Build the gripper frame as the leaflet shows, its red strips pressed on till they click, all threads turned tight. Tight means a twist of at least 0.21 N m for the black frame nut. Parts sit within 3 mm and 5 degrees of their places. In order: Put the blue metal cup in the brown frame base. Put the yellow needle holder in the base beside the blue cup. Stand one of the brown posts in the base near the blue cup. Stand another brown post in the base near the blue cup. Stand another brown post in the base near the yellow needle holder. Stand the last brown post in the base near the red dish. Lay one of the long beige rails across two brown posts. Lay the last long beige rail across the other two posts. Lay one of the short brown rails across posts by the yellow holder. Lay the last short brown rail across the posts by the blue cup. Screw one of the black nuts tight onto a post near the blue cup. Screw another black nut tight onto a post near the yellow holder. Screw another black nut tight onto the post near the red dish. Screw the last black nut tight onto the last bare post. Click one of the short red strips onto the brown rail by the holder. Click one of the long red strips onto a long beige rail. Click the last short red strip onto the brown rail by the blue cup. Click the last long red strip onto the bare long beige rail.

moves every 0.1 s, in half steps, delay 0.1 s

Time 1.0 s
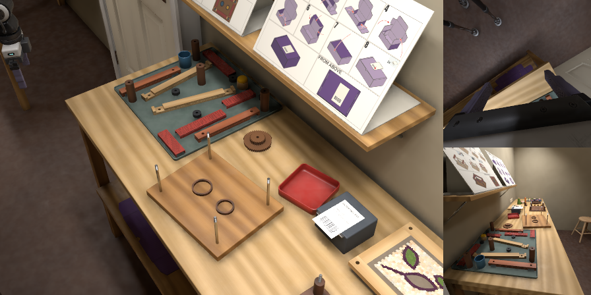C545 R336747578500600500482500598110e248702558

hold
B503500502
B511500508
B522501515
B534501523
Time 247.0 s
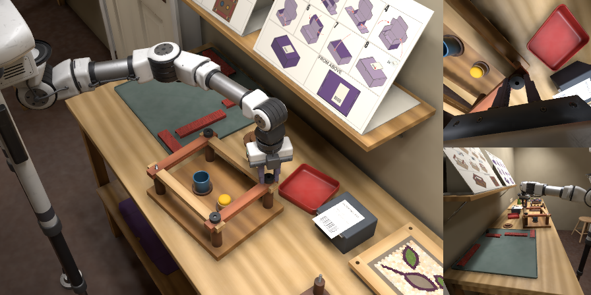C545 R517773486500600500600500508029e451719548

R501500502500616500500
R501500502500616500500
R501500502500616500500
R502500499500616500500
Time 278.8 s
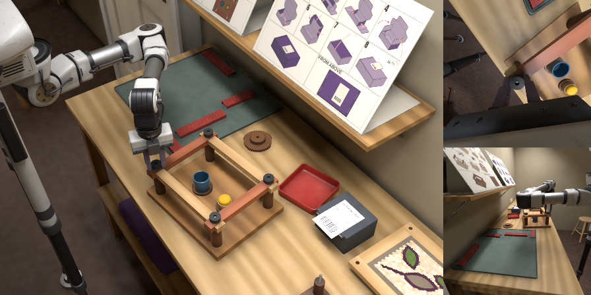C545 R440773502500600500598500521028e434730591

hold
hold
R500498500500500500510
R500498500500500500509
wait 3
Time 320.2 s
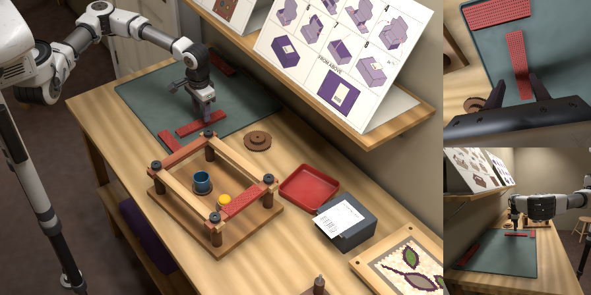C545 R468792576501600500443500582051e392727623

R498524504e494522501
hold
hold
hold
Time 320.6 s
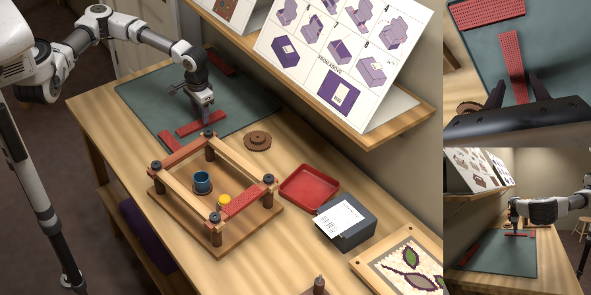C545 R468796577501600500443500582051e389730623

R500500500
hold
hold
R500518500
R502536499
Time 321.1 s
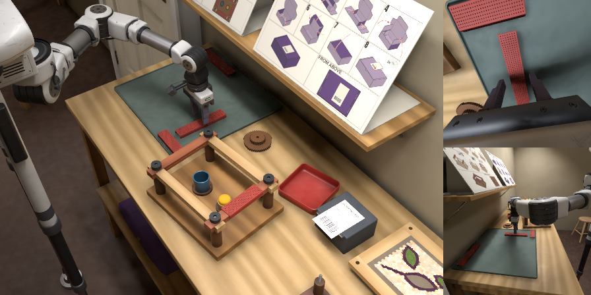C545 R468796577500600500443500582051e389731623

R502538499
R500528500
R498516501
R500506500
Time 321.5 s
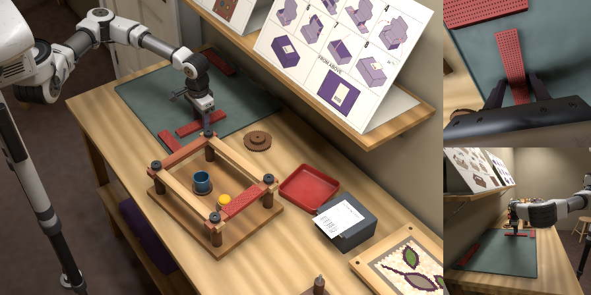C545 R468803577500600500443500582051e390734623

hold
hold
R500500500501502502460
R500500500499502503460
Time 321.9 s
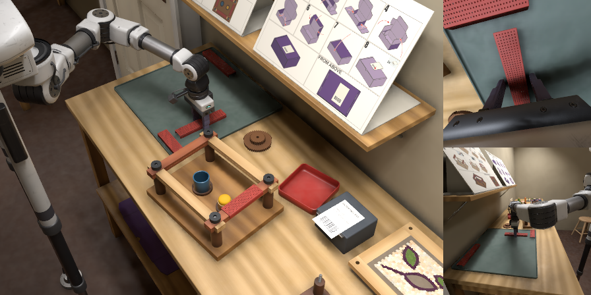C545 R468803577500600500443500582051e390734623

R500500500500500500460
hold
hold
R501500502500500500462
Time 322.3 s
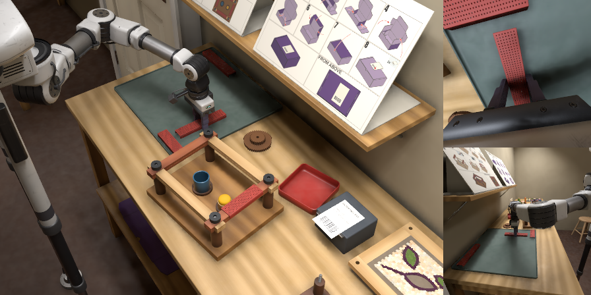C545 R468803577500600501443499582035e390734623

hold
R500500500
R500490500
R500472500
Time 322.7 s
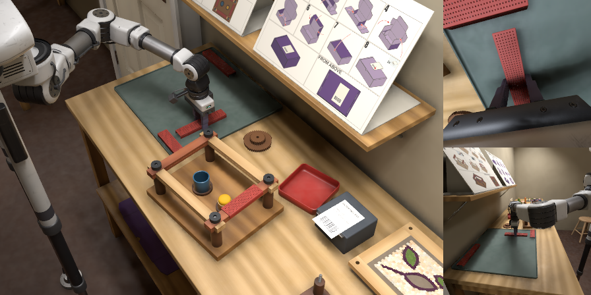C545 R468803577500600501443499582034e390734623

R500458500
R500458500
R500470500
R500486500
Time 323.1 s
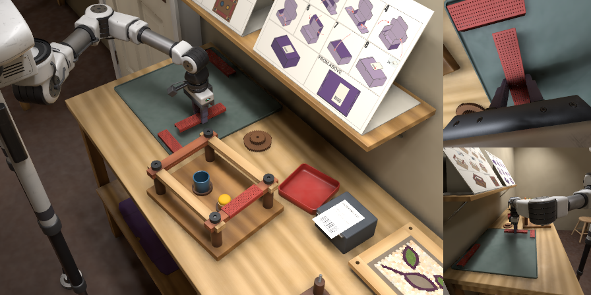C545 R468795577500600501443499582034e390730623

hold
hold
R499488491500504500500
R501474478500512500500
R502454458500522500500
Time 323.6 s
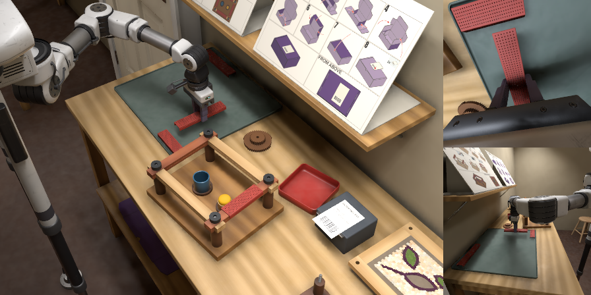C545 R468794577500600500444500583034e390729623

R502440442500530500500
R503432430500536500500
R502430423500540500500e547470478
R504432422500540500500e547476478
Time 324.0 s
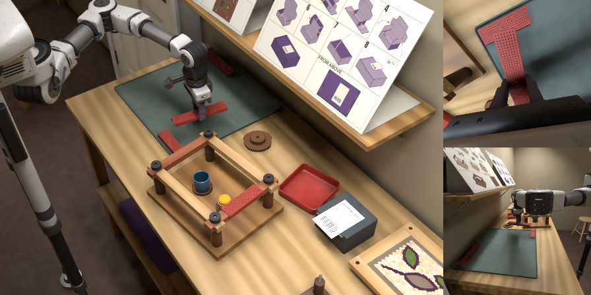C545 R468782566500600501462499593034e396723621

R502436423498538501500e548476475
R502444423498538501500
R503454425500538500500
R501460426500538500500
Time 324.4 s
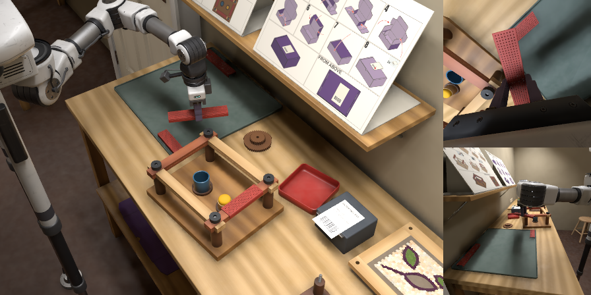C545 R468769549500600500490500599034e406717615

R500466425500538500500
R499474423500538500500
R497482419500538500500
R495490416499540498500
